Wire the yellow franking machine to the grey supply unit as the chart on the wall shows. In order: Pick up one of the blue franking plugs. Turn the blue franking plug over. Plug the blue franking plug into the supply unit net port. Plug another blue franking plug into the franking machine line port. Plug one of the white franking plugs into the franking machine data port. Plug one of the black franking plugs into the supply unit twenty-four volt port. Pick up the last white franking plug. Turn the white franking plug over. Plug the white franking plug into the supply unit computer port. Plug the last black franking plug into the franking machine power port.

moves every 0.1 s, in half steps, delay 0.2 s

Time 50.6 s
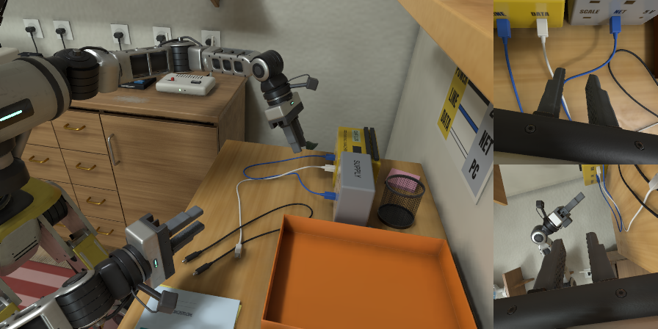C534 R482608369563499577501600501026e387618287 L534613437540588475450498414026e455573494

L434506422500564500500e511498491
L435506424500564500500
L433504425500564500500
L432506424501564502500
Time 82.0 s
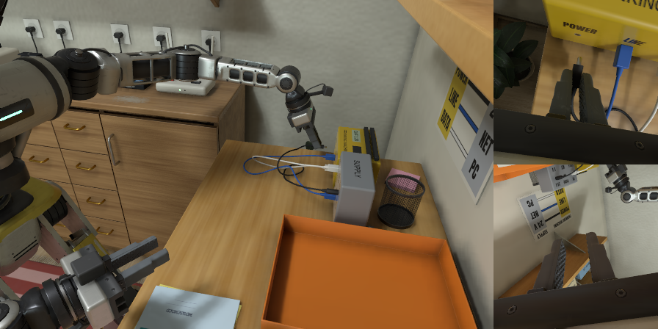C534 R469605347575499566434500575026e368604271 L554630473546588490479500402010e458577491

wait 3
L503500500
L506500501
L508500501
L510500502501502502500
L510500502
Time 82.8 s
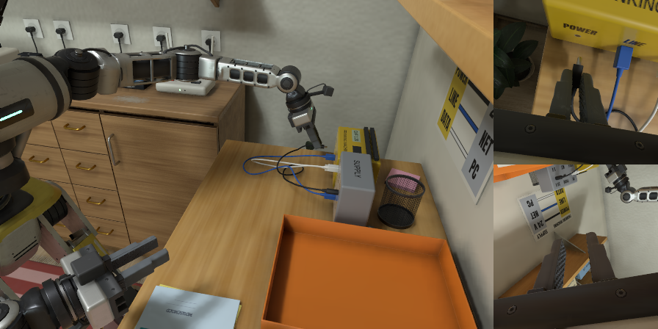C534 R469605347575499566434500575026e368604271 L555630473546588490479500402010e459577491

L511500501498500501500
L511502501
L510502502501500502500
L510500502
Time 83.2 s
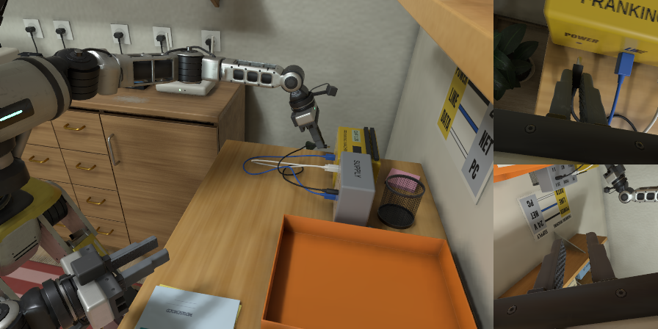C534 R469605347575499566434500575026e368604271 L557630473545589490478500402010e461577488

L511500501
L511500501
L510500500
L510500497
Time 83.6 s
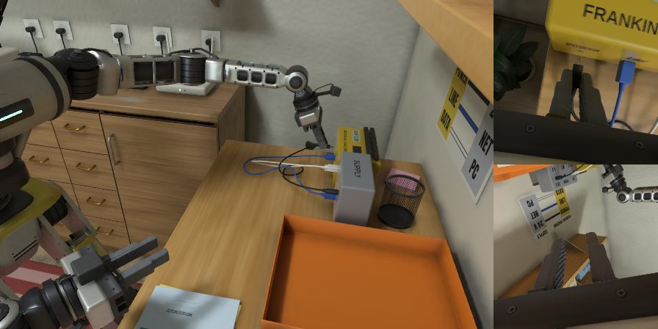C534 R469605347575499566434500575026e368604271 L559630473544589490478500402010e463578485

L512500498
L513500497
L515500496
L517500496
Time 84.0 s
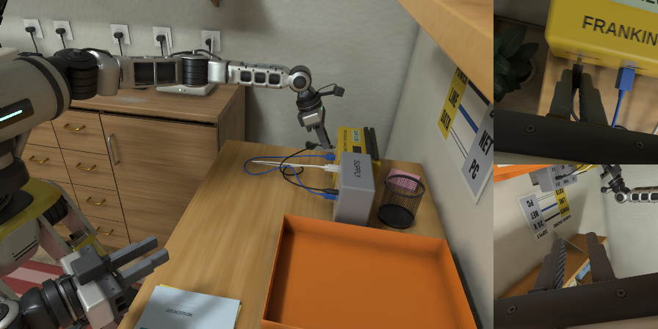C534 R469605347575499566434500575026e368604271 L561630473544589490478500402010e465578483

L520500496
L520502496
L516502497
L513500497499500496500
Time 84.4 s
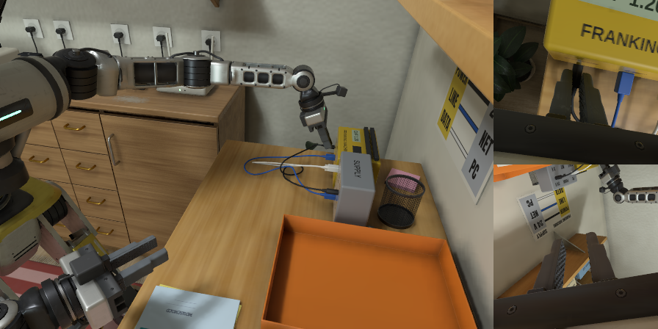C534 R469605347575499566434500575026e368604271 L563630473543590490478500402010e467578480

hold
hold
L509500498
L504500499499500496516
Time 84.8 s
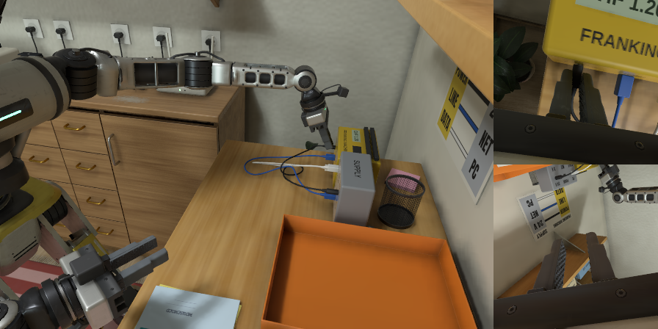C534 R469605347575499566434500575026e368604271 L563631473542590490478500402010e468578479

hold
L502500499
hold
hold
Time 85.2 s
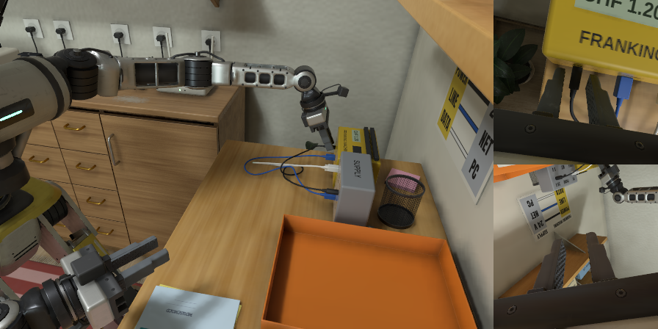C534 R469605347575499566434500575026e368604271 L564631473544589490478500402026e468578480

hold
hold
hold
hold
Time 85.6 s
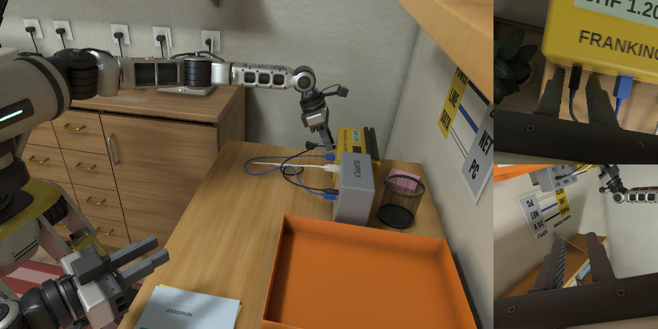C534 R469605347575499566434500575026e368604271 L563631473544589490478500402026e467578480

L501500502
hold
L500500500
hold
hold
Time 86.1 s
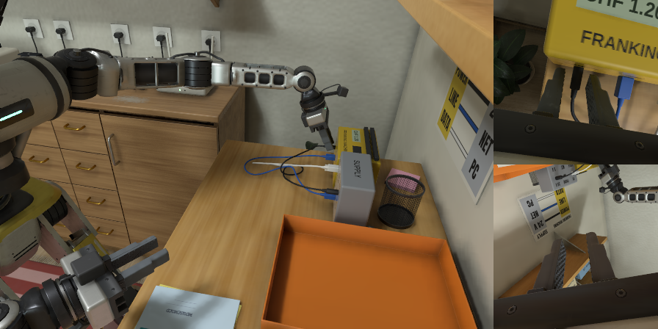C534 R469605347575499566434500575026e368604271 L563631473544589490478500402026e467578480

L490480503
L480460504500500500510
L466440497
L455430483500500500524
L443424469
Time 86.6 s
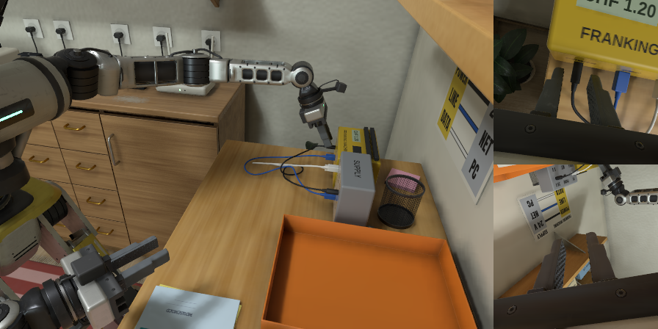C534 R469605347575499566434500575026e368604271 L561626473544589490478500402036e465577483

L435422455500500500523
L433420449
L433420449498500501519
L436428454
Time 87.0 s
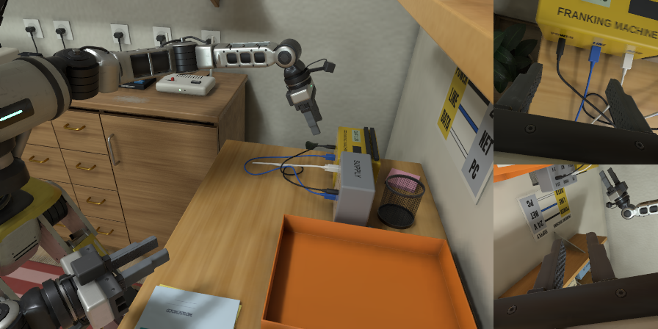C534 R469605347575499566434500575026e368604271 L549610467545589490478501402084e457572493

L446436459498500501508
L459452469
L472468479
L487484487
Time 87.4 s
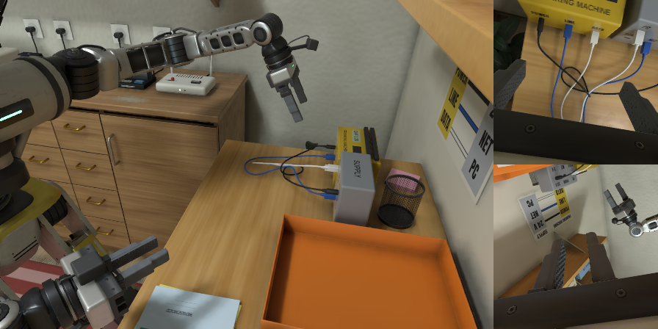C534 R469605347575499566434500575026e368604271 L536594457545589490478500402110e452568497

hold
hold
hold
hold
